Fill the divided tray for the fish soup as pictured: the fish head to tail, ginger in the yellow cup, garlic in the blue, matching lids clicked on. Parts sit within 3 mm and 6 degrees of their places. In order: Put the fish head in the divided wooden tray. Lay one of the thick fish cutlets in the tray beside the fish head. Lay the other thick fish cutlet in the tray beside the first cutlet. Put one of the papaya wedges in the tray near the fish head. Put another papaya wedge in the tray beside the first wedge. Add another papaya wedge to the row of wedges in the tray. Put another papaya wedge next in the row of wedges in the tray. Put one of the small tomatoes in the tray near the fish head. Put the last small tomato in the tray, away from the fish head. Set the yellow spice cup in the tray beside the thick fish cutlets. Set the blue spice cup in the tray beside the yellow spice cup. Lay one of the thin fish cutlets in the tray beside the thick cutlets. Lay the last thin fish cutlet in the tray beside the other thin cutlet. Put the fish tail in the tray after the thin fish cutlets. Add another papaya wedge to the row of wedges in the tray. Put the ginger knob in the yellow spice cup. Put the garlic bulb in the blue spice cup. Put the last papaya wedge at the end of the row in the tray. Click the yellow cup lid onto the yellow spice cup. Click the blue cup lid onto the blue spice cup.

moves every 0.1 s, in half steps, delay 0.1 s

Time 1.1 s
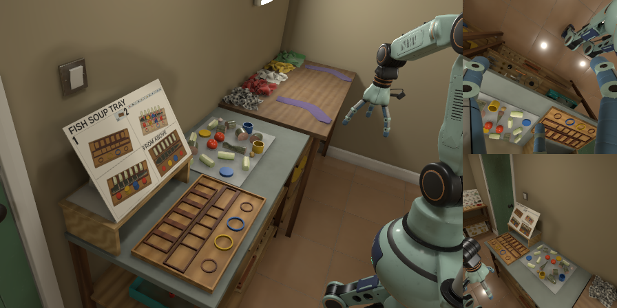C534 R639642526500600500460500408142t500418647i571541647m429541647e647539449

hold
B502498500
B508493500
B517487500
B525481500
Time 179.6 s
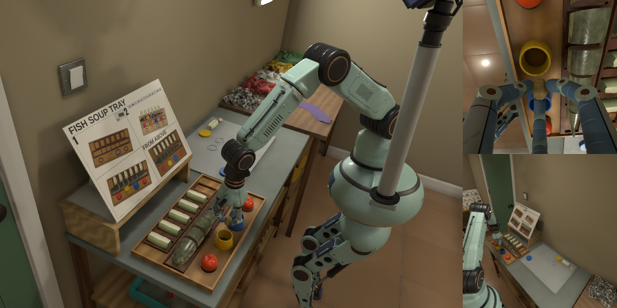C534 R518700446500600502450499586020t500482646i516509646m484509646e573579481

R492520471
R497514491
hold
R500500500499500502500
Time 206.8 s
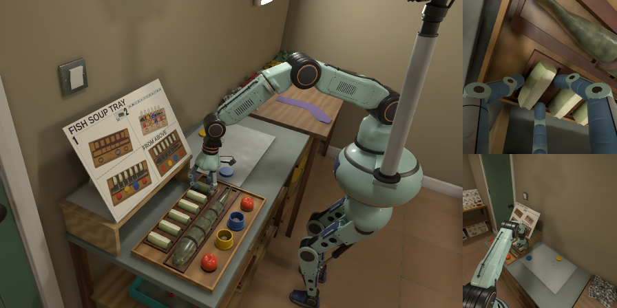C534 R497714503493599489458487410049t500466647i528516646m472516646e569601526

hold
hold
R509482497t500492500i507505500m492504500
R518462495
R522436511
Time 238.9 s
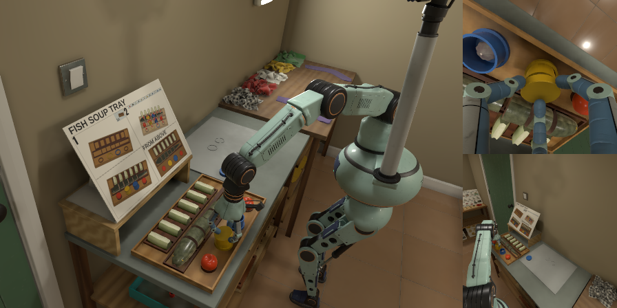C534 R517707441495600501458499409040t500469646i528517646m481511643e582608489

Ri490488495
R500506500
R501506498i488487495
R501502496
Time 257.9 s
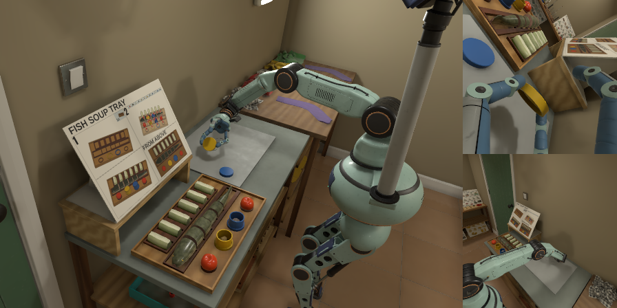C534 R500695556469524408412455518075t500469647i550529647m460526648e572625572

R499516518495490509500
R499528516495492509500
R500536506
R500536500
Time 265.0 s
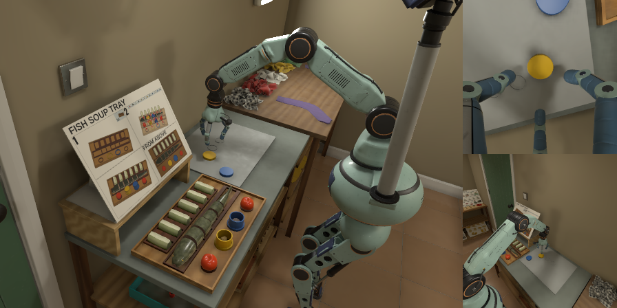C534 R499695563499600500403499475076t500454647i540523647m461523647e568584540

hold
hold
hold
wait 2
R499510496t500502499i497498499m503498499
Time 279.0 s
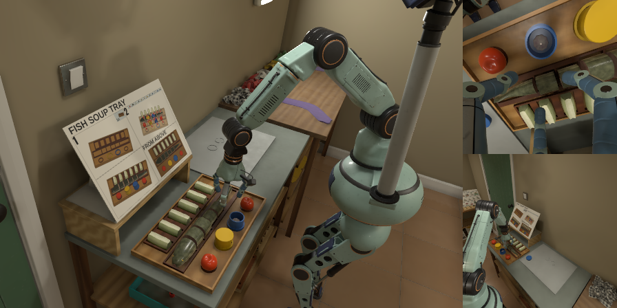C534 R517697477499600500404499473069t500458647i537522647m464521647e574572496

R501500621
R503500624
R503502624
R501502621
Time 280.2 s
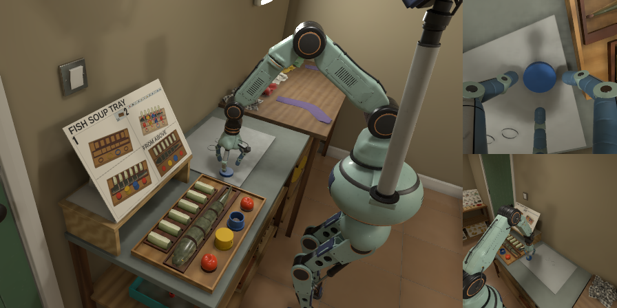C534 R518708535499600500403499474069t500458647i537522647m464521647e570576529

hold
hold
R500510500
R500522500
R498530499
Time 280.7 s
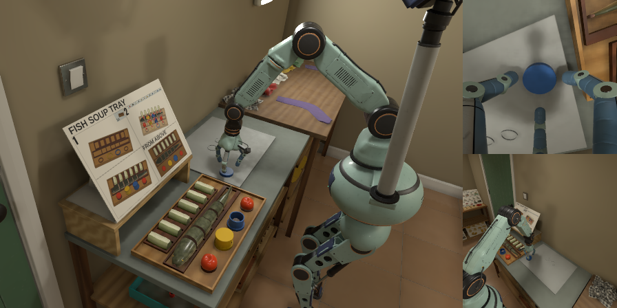C534 R518709535499600500403499474069t500458647i537522647m464521647e569577529

R498530499
R500524500
R502518501
hold
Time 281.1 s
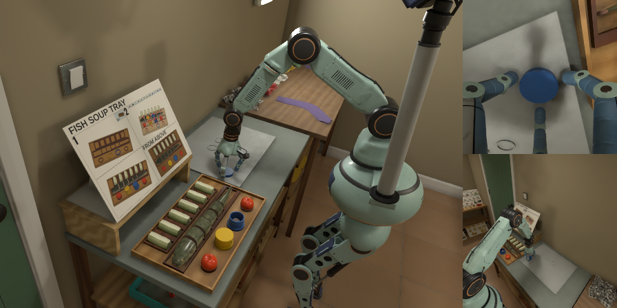C534 R518716535499600500403499474069t500458647i537522647m464521647e567581529

R500502500
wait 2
R501502498
R501504498
R500504500
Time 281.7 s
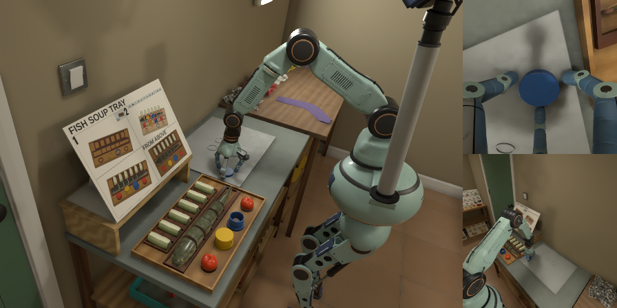C534 R518717535499600500403499474069t500458647i537522647m464521647e566582529

R500500500
Rm499500500
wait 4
Rt500505500i496497500m505497500
Rt500512500i490494500m510494500
Rt500505500i496497500m504498500
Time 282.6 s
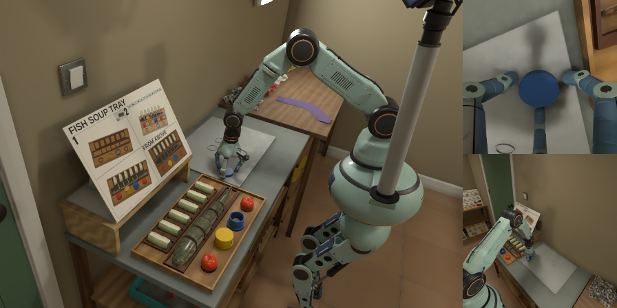C534 R518717535499600500403499474068t500459647i537521647m464521647e566582529

Rt500505499i494497499m506496499
Rt500507497i491495497m510494496
Rt500509497i490495497m511493496
Rt500509498i490494498m511493497
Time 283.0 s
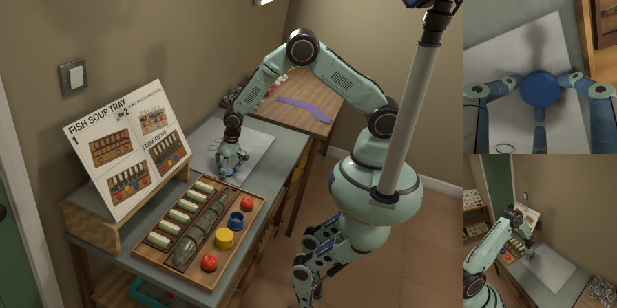C534 R518717535499600500403499474054t500465646i531517646m469518646e566582529

hold
hold
R500482500i491495497
R501460498
R502432488
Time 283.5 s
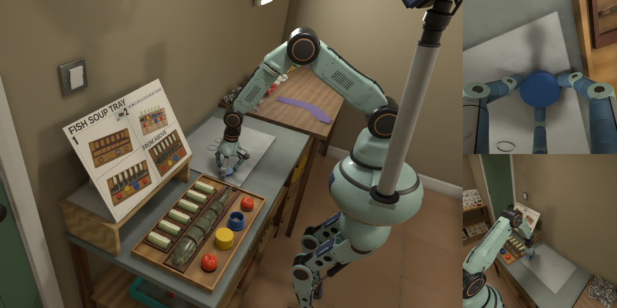C534 R518714535499600500403499474054t500466647i530517647m470518647e567581529

R503418470
R508434431
R512464397501500498500
R511482378
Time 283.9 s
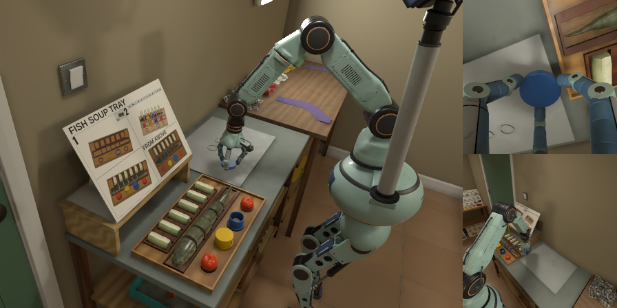C534 R519700524499600500403499474054t500466647i530517646m470518647e573570524

R512492376
R514498375500498500500
R512500374
R513502372
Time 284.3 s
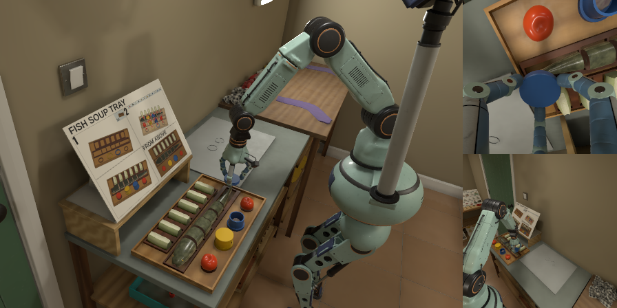C534 R522698497499600501404499473054t500466647i530517646m470518647e575568510

R512504376
R512508391
R510510409
R507514435
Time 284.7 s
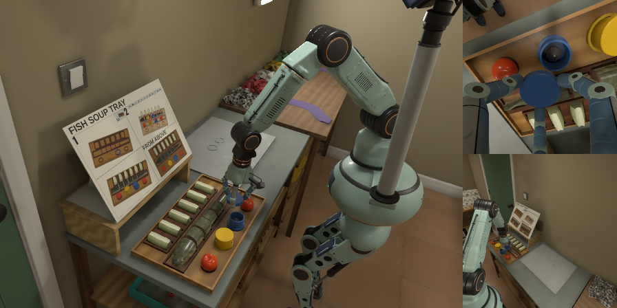C534 R524699474499600501404500473054t500466647i530517646m470518647e575570495

R503516463m510492497
R502510486
hold
R500500500
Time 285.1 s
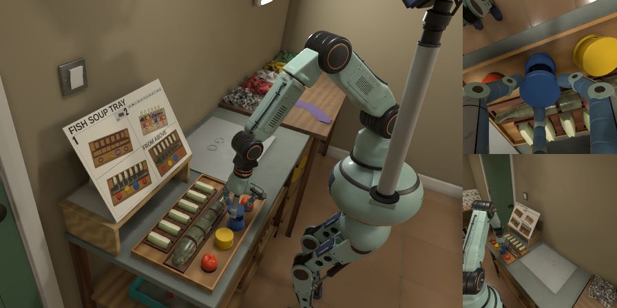C534 R526702464499600501404499473054t500466647i530517646m469517647e575573490

hold
R500502500
R502506499
R506510495
R506512493
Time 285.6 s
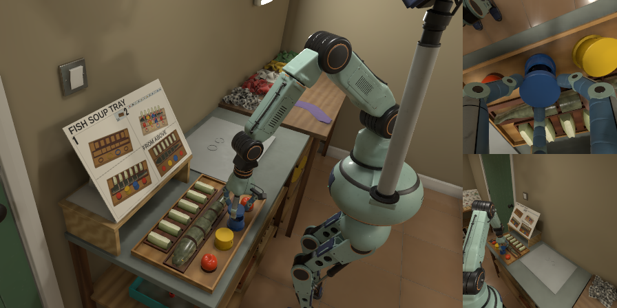C534 R526703464499600501404499473054t500466647i530517646m469517647e575573490

R506514493500502500500
R504512495
R501508498
R500506500
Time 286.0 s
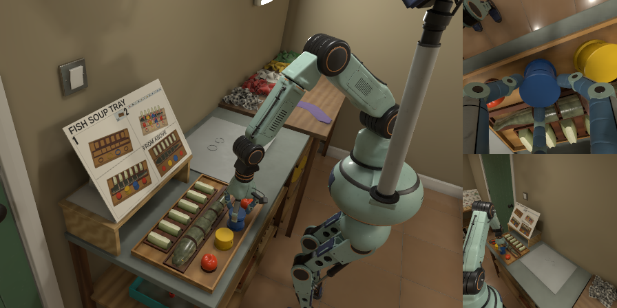C534 R527705463499600501403499474054t500466647i530517646m469517647e574574488

hold
hold
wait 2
R501502498
R501504498
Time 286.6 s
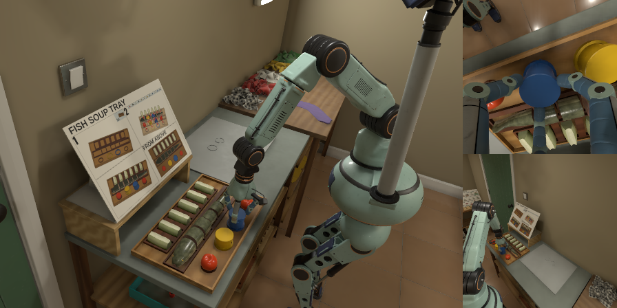C534 R527706463499600501403499474054t500466647i530517646m469517647e574575488

hold
R500504500
R502504501
R500506500
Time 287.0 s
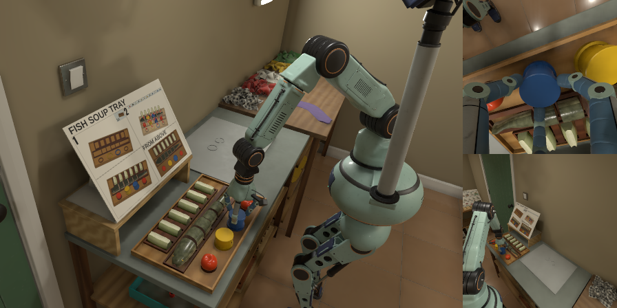C534 R527707462499600501403499474054t500466647i530517646m469517647e573575488

R500506500
R500508500
R500508500
R500506500
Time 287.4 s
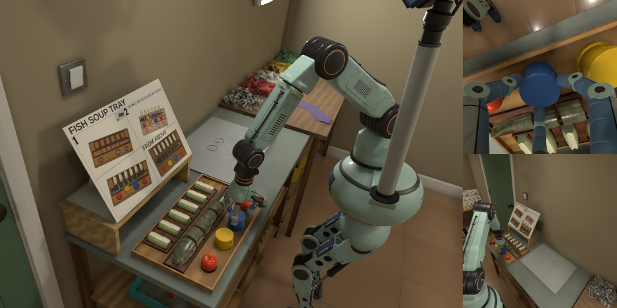C534 R527709462499600501403499474054t500466647i530517646m469517647e573576488

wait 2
Rt500515495i485490494m518489493
R500504500t500523491i475484488m528483487
R500506500t500525490i472483487m530482485
R500508500
R500512500i473483487m530481485
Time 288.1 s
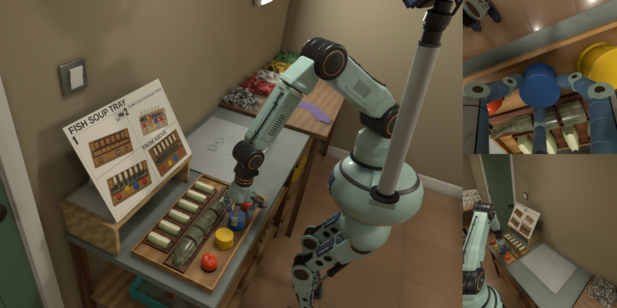C534 R527709462499600501403499474052t500466646i529517646m470517646e572577488

R500514500
hold
R500510500
R500506500
R500502500
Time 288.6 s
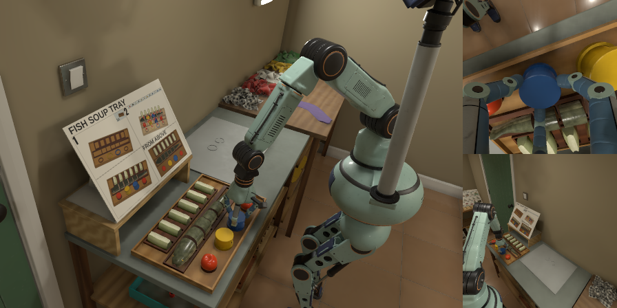C534 R527710462499600501403499474052t500467646i529517645m470517646e572577487

R500500500
R500500500
R500500500
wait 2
Rt500513496i485491495m516489494
Rt500501500i499500500m501500500
Rt500498500i502501500m498501500
Rt500496500i503502500m497502500
Rt500496500i503502500m497502500
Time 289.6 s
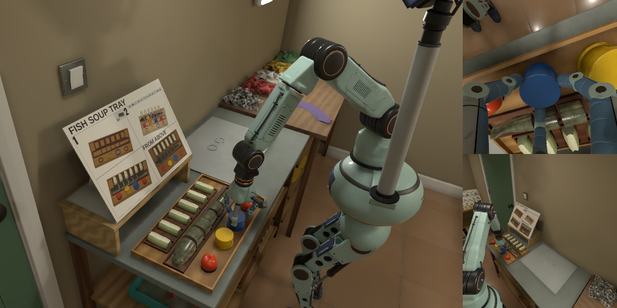C534 R527709462499600501403499474056t500465646i531518646m468519646e572577488

hold
Rt500497500i502501500m498501500
Ri502501500
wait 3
R500482500
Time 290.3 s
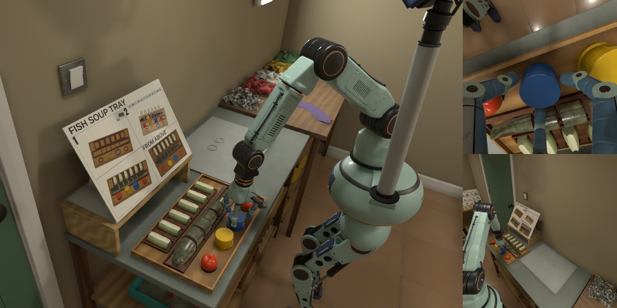C534 R527710462499600501403499474064t500460646i535520646m465520646e572577488

R500458500
R502424501
R504400501
R511384505500498500500
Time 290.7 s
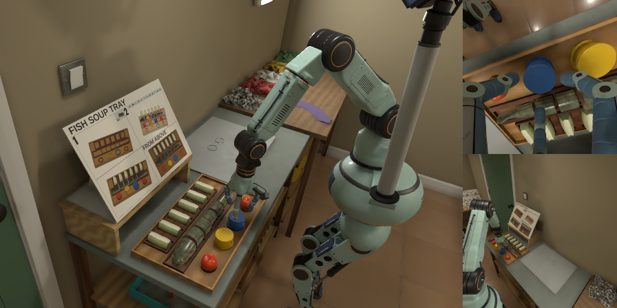C534 R527697462499600500403499474065t500460646i535520646m465520646e576571489

R522380511
R544412521
R558448528
R551480526
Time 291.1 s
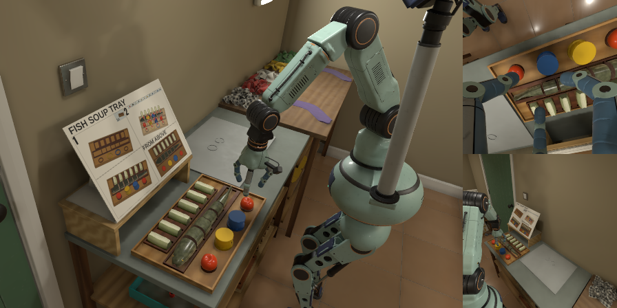C534 R533677465498600500404498473065t500460646i535520646m465520646e590556496

R535496517
R519502508
hold
R500500500
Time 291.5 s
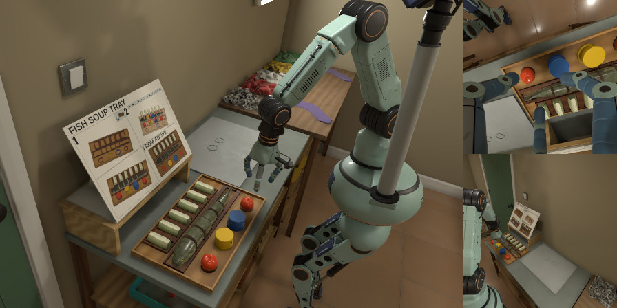C534 R541674469498600500404499473065t500460646i535520646m465520646e596551499

hold
hold
hold
hold
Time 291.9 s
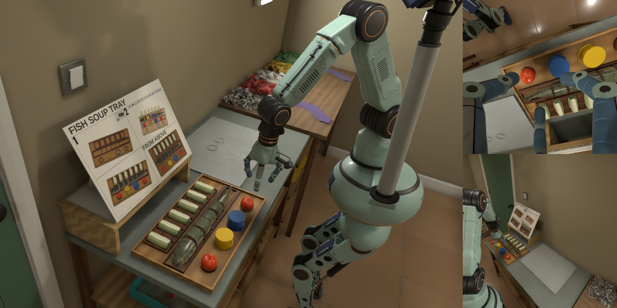C534 R541674469499600500404499473065t500460646i535520646m465520646e596551499

hold
hold
hold
hold
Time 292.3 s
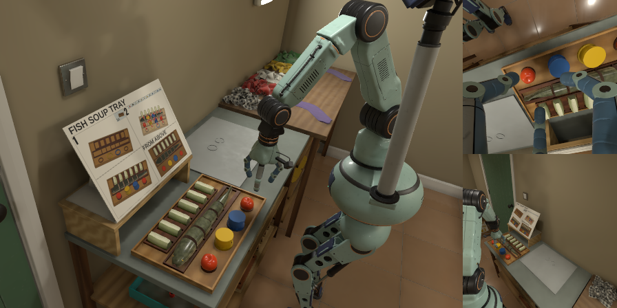C534 R541674469499600500404499473065t500460646i535520646m465520646e596551499

done
